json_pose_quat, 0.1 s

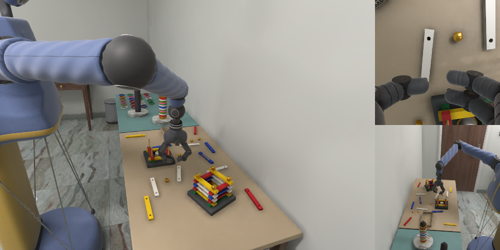R 669 -350 70, -1 1 -100, -95 30 1, 23, tips 0 -24 158, 15 22 160, -15 22 160. Base. Camera 355 -1170 644, 38 84 -40, 92 -39 5
{"arm": {"position": [0.669, -0.350, 0.070], "rotation": [0.000, -0.592, 0.806, 0.005], "gripper": 0.023, "thumb": [0.000, -0.024, 0.158], "index": [0.015, 0.022, 0.160], "middle": [-0.015, 0.022, 0.160]}, "base": [0.000, 0.000, 0.000]}

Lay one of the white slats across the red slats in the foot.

{"arm": {"position": [0.684, -0.371, 0.050], "rotation": [0.002, -0.572, 0.820, 0.002], "thumb": [0.000, -0.023, 0.158], "index": [0.015, 0.021, 0.160]}}
